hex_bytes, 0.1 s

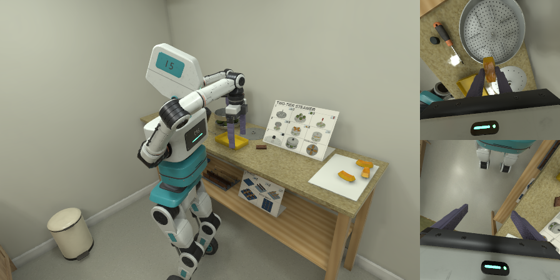R 81 482 946, 0 100 0, 44 0 90, 128. L 103 612 1728, 1 100 -1, 90 0 44, 31. Base. Camera 800, -4 45 89, 100 9 0

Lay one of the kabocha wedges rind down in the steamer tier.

8008008008008008000009668207F08047FF76BFFF800800800
